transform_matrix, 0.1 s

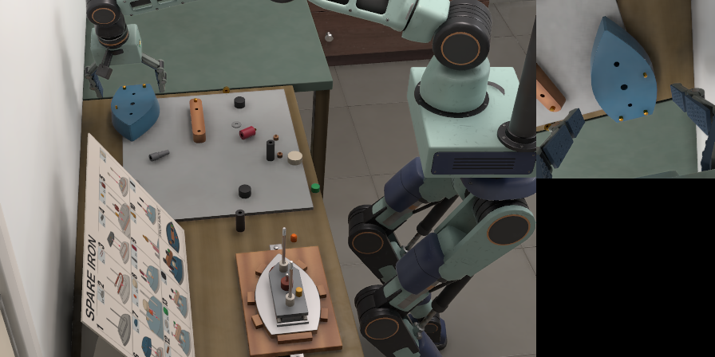R 706 -150 859, -6 -30 -95, 100 4 -8, 126. Base. Camera 419 1418 1988, -1 -75 -66, -100 1 1
matrix: -0.062 0.996 -0.065 0.706 0.953 0.039 -0.301 -0.150 -0.298 -0.080 -0.951 0.859; gripper: 0.126
base: 0.000 0.000 0.000

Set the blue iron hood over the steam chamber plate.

matrix: -0.061 0.996 -0.065 0.706 0.953 0.039 -0.301 -0.150 -0.298 -0.080 -0.951 0.840
